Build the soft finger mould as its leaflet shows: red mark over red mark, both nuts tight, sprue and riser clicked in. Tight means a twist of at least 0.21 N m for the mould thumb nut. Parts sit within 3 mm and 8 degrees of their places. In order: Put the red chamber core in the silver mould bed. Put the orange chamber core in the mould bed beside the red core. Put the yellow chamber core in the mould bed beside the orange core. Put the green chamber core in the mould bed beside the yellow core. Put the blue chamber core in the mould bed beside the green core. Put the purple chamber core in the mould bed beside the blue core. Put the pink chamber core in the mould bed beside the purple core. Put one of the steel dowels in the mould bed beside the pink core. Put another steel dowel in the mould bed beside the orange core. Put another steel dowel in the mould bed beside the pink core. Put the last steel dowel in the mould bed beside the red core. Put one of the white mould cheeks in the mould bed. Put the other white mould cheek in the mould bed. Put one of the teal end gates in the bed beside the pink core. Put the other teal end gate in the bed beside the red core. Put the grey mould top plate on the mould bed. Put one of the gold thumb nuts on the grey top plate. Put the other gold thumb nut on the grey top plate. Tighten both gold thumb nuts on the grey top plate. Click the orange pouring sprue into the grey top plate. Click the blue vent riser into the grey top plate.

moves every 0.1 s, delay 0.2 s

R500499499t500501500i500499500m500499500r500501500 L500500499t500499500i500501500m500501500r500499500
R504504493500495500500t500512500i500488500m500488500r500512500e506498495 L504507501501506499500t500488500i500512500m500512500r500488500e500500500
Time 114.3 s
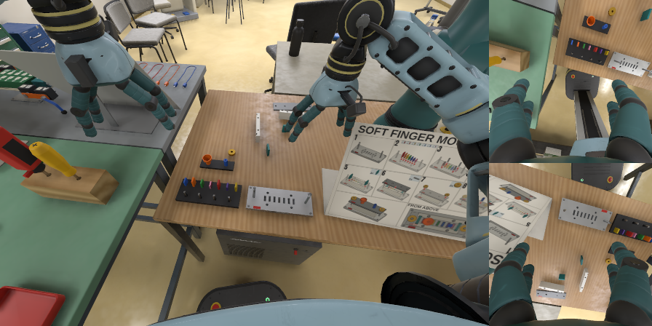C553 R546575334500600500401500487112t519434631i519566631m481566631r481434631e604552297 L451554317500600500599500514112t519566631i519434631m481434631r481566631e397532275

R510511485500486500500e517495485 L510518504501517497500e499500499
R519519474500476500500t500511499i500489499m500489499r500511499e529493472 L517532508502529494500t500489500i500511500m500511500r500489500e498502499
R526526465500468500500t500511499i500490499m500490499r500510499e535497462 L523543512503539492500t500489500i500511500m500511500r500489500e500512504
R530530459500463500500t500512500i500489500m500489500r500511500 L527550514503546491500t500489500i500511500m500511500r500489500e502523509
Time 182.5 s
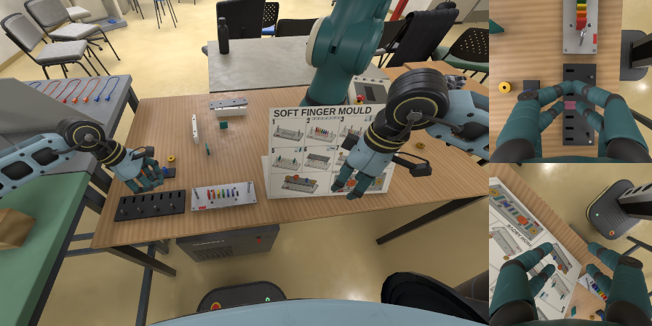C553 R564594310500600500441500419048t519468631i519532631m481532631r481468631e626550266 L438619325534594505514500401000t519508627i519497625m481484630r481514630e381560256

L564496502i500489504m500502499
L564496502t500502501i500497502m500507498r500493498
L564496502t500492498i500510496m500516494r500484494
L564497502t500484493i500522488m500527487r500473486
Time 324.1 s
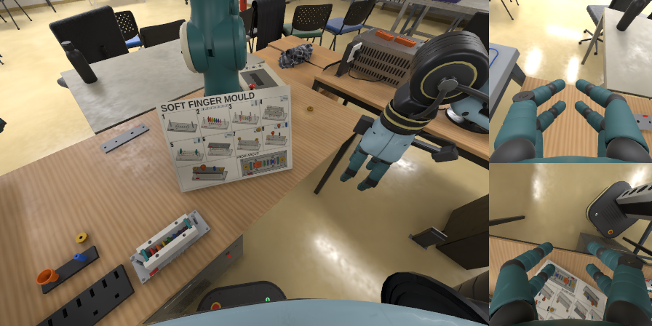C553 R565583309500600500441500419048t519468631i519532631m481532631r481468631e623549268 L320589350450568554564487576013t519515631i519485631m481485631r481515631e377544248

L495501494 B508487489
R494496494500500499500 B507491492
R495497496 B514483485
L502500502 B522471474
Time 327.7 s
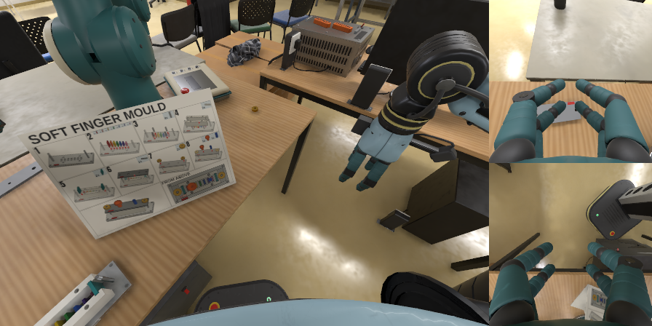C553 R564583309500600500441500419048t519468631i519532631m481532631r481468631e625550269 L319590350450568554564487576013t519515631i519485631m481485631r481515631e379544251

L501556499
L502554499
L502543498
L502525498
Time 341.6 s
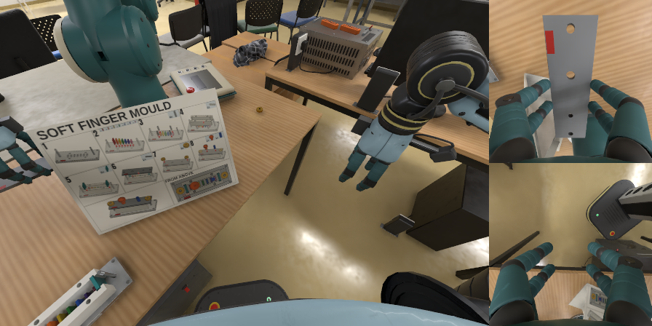C553 R564583309500600500441500419048t519468631i519532631m481532631r481468631e625550269 L375591319500600500441500580054t519535630i519465631m481465631r481535631e377545243

L501499499 B506477565
B507475571
B507473576
B507472578
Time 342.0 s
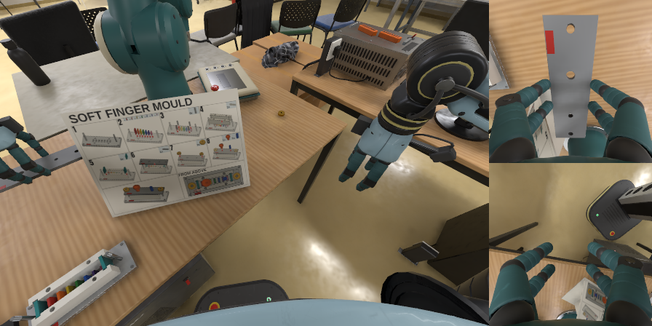C553 R564583309500600500441500419048t519468631i519532631m481532631r481468631e625550269 L375591318500600500441500580054t519535630i519465631m481465631r481535631e377545243

B507472579
B508473578
B508473576
B507475571
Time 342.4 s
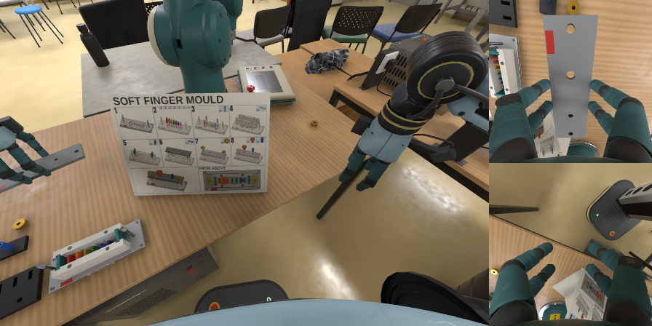C553 R564583309500600500441500419048t519468631i519532631m481532631r481468631e624550269 L375591318500600500441500580054t519535630i519465631m481465631r481535631e376545242

B506477565
B505480557
B504483549
B503486539
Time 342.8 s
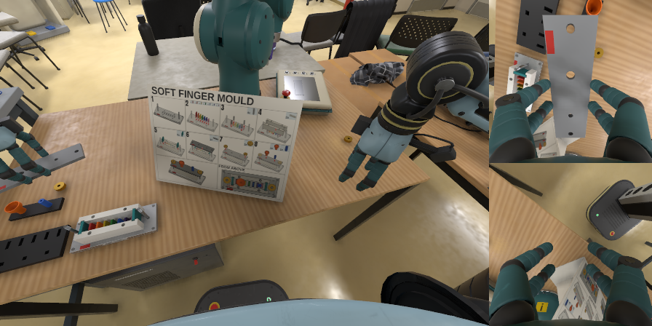C553 R564583309500600500441500419048t519468631i519532631m481532631r481468631e624550269 L375591318500600500441500580054t519535630i519465631m481465631r481535631e376545242

B502490528
B501494517
hold
hold
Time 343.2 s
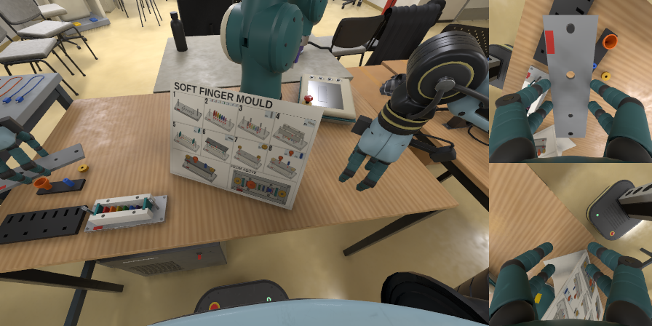C553 R564583309500600500441500419048t519468631i519532631m481532631r481468631e624550269 L375591318500600500441500580054t519535630i519465631m481465631r481535631e376545242

hold
hold
hold
L513504501500504500500
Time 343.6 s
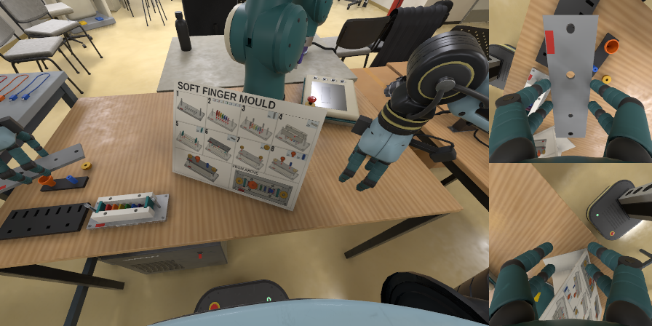C553 R564583309500600500441500419048t519468631i519532631m481532631r481468631e625550269 L375591318500600500441500580054t519535630i519465631m481465631r481535631e377545242

L526509502500509500500
L540516504500514500500
L548519505500517500500
L553521506500518500500
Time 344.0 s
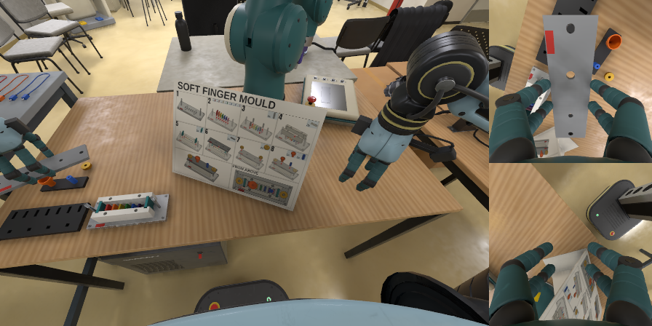C553 R564583309500600500441500419048t519468631i519532631m481532631r481468631e625550269 L378592319500600500444500583054t519535630i519465631m481465631r481535631e377545243

L555522506500519500500
L556522507501519499500
L555522506501519499500
L548520505500517499500e509501524
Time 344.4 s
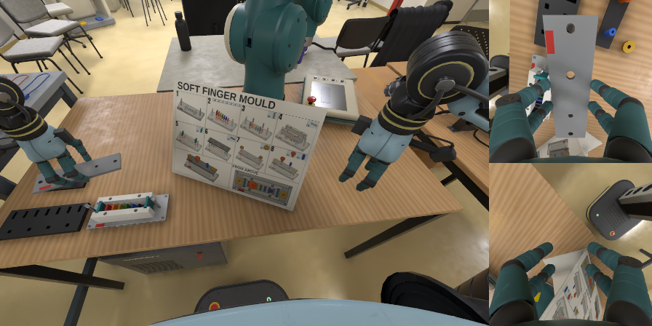C553 R564583309500600500441500419048t519468631i519532631m481532631r481468631e625550269 L396600321499600499463500593054t519535630i519465631m481465631r481535631e378546247

L539516504500514500500e508500520
L524509502e506499514
L511503500501504499500e503499506
L503500499
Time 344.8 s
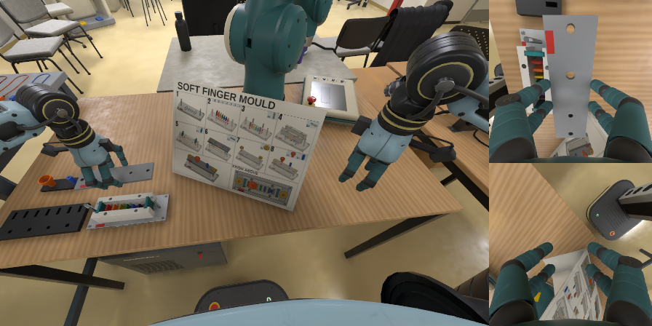C553 R564583309500600500441500419048t519468631i519532631m481532631r481468631e624550269 L414608324499600499484501599054t519535630i519465631m481465631r481535631e380547255

hold
hold
hold
hold
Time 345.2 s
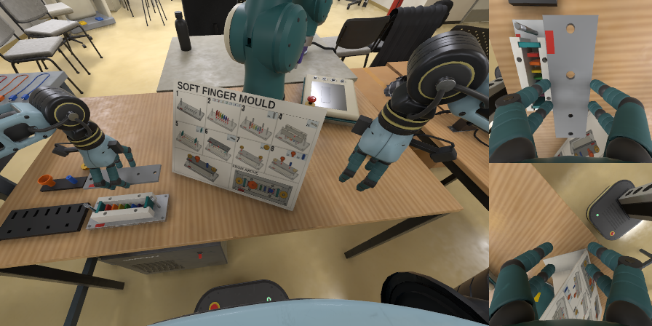C553 R564583309500600500441500419048t519468631i519532631m481532631r481468631e625550269 L417608324500600500488500599054t519535630i519465631m481465631r481535631e381546256

L499499500
hold
hold
hold
L500498490
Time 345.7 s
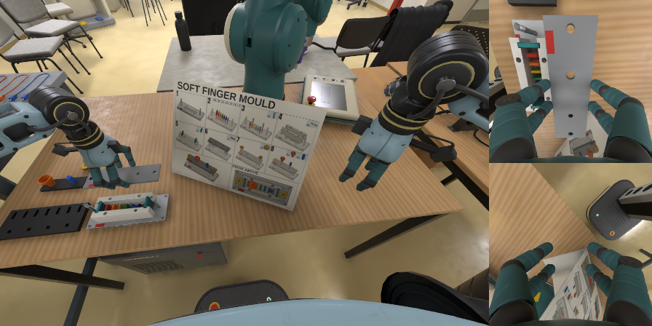C553 R564583309500600500441500419048t519468631i519532631m481532631r481468631e625550269 L416608324500600500487500599054t519535630i519465631m481465631r481535631e381546256

L501497480
L501496471
L502496467500501500500
L502497467
L502497470
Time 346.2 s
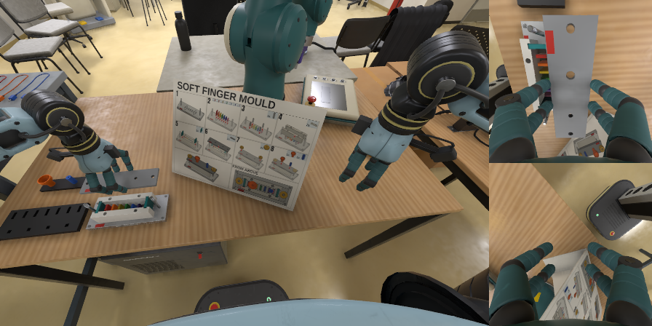C553 R564583309500600500441500419048t519468631i519532631m481532631r481468631e625550269 L416608319500600500487500599054t519535630i519465631m481465631r481535631e379546252

L501500478
L501503486
L500506493
L500507497
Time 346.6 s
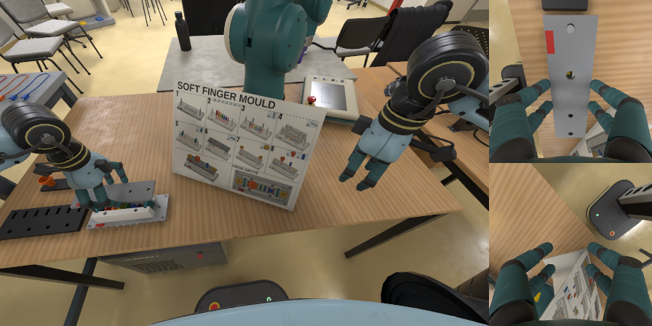C553 R564583309500600500441500419048t519468631i519532631m481532631r481468631e625550269 L417607309500600501488499599054t519535630i519465631m481465631r481535631e376548243

hold
hold
hold
hold
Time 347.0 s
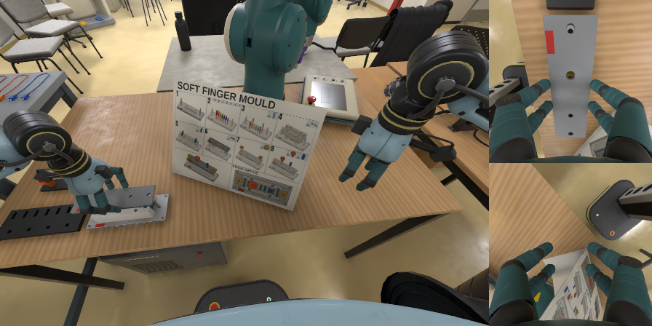C553 R564583309500600500441500419048t519468631i519532631m481532631r481468631e624550269 L417609307500600500488500599054t519535630i519465631m481465631r481535631e376548242

L501501499
L501502500
L501502500500501500500
L500501499
L500502499
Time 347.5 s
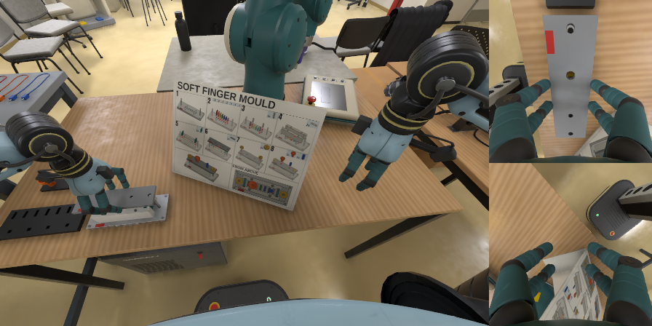C553 R564583309500600500441500419048t519468631i519532631m481532631r481468631e624550269 L417610307500600500488500599054t519535630i519465631m481465631r481535631e376548243

L500502499
L500502499
L500501499
hold
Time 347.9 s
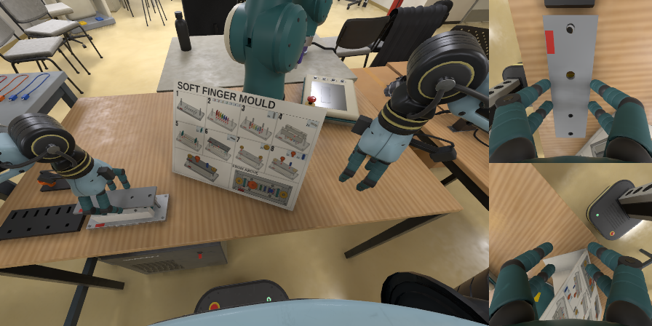C553 R564583309500600500441500419048t519468631i519532631m481532631r481468631e624550269 L417611307500600500489500599054t519535630i519465631m481465631r481535631e376549243

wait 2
L500501499
L500502499
L500504499
L500505499500499500500
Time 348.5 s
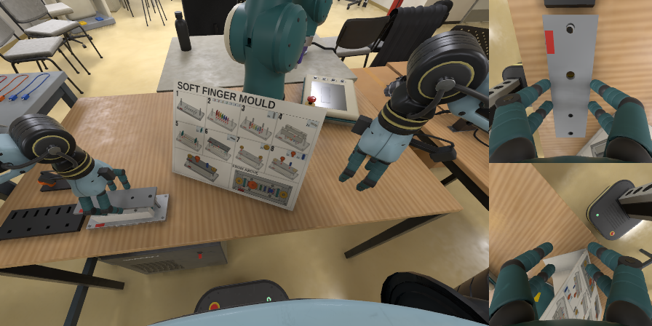C553 R564583309500600500441500419048t519468631i519532631m481532631r481468631e624550269 L417611307500600500489500599054t519535630i519465631m481465631r481535631e376549243

L500505499
L500505499
L500504499
L501503498
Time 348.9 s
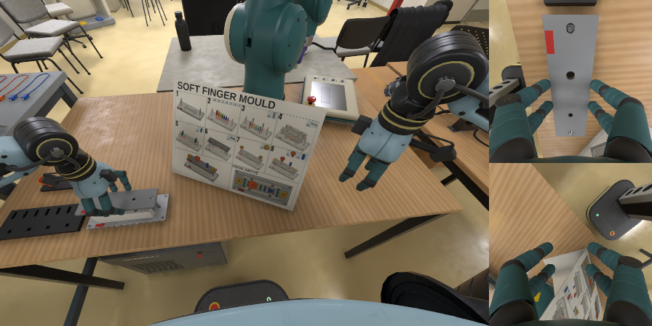C553 R564583309500600500441500419048t519468631i519532631m481532631r481468631e624550269 L417613307500600500489500599054t519535630i519465631m481465631r481535631e376549243

hold
L500501497
L500501499t500501501i500498501m500497501r500502501
L500501500t500502501m500495501r500504501
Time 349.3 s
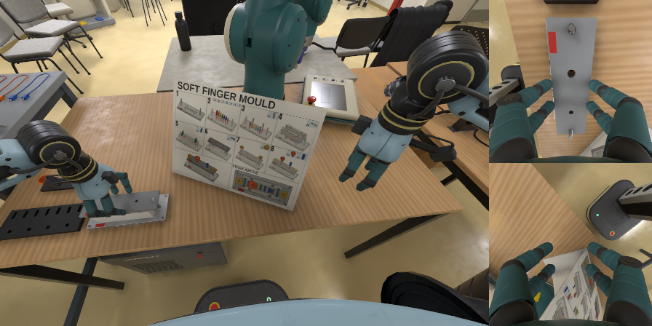C553 R564583309500600500441500419048t519468631i519532631m481532631r481468631e624550269 L417615307500600500488500599046t519532630i519469630m481470631r481531631e376549243

hold
hold
Lt500502500i500497500m500497500r500503500
Lt500512500i500487500m500488500r500512500
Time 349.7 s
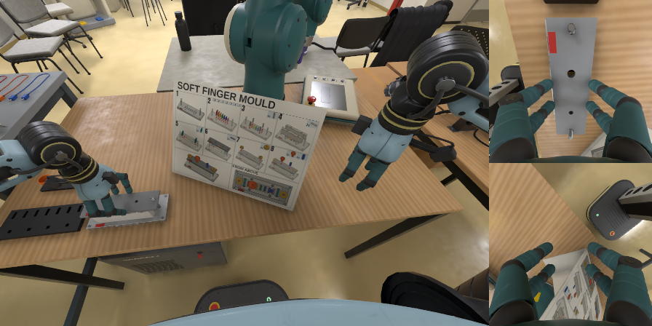C553 R564583309500600500441500419048t519468631i519532631m481532631r481468631e624550269 L417615307500600500488500599049t519533631i519468631m481468631r481532631e376549243

Li500488500m500488500
hold
hold
hold
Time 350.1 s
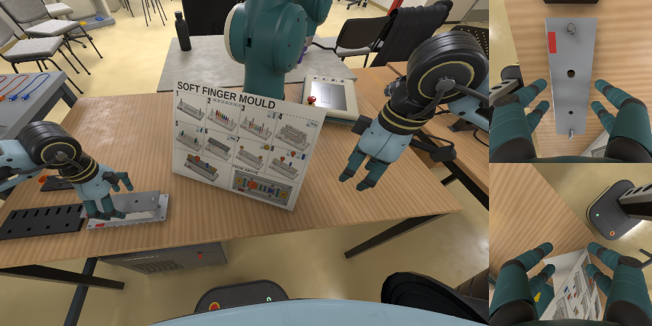C553 R564583309500600500441500419048t519468631i519532631m481532631r481468631e624550269 L417615307500600500488500599069t519543631i519457631m481458631r481542631e376549243

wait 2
R512506510500505500500t500509500i500492500m500492500r500508500 L501488497t500491500i500508500m500508500r500492500
R525512521500510500500t500512500i500488500m500488500r500512500 L502475494t500488500i500511500m500512500r500489500
R537519531500514500500t500506500i500495500m500495500r500505500 L505461485t500488500i500511500r500489500
R543522536501516500500t500507498i500488497m500488497r500512497 L509452475t500489500i500512500m500512500r500488500
